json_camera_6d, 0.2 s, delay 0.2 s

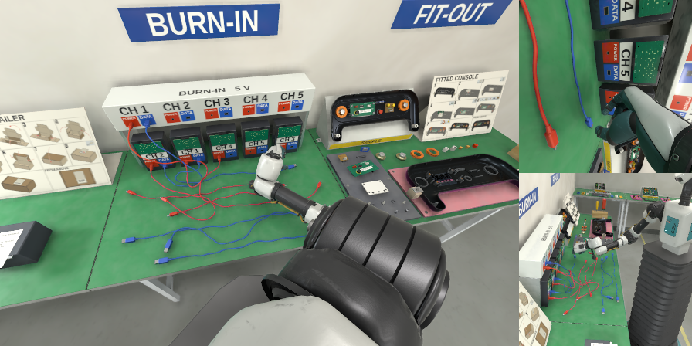R 99 -40 859, 63 22 75, -45 -69 57, 13, tips 15 27 125, 15 67 126, 6 43 74, -10 41 66, -22 39 59. Base. Head -49 49. Camera 688, 2 -65 -76
{"arm": {"position": [0.099, -0.040, 0.859], "rotation": [-0.636, 0.696, 0.335, -0.447, -0.685, 0.575], "gripper": 0.013, "thumb": [0.015, 0.027, 0.125], "index": [0.015, 0.067, 0.126], "middle": [0.006, 0.043, 0.074], "ring": [-0.010, 0.041, 0.066], "little": [-0.022, 0.039, 0.059]}, "base": [0.000, 0.000, 0.000], "head": [-0.851, 0.848]}

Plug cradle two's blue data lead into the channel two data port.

{"arm": {"position": [0.110, -0.040, 0.879], "rotation": [-0.636, 0.694, 0.336, -0.446, -0.687, 0.574], "gripper": 0.013, "thumb": [0.015, 0.028, 0.124], "index": [0.015, 0.067, 0.125], "middle": [0.006, 0.043, 0.074], "ring": [-0.010, 0.041, 0.065], "little": [-0.021, 0.039, 0.059]}, "base": [0.000, 0.000, 0.000], "head": [-0.851, 0.849]}
